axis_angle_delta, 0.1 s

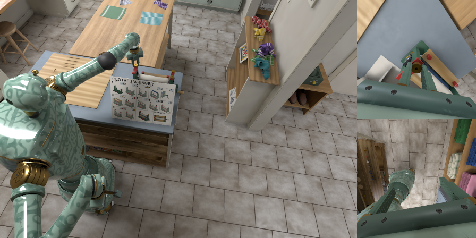R 341 -331 273, 0 0 -100, 0 -100 0, 110. L 474 575 206, 1 1 -100, 95 31 1, 23. Base. Camera 561 -538 1219, 14 53 -84, 99 -12 9

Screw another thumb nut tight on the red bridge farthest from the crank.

right position: 0.0 0.0 0.0
left position: 0.1 0.0 0.1; rotation: 0.00 0.00 -1.00 26.5; gripper: 0.0
base: 0.0 0.0 0.0
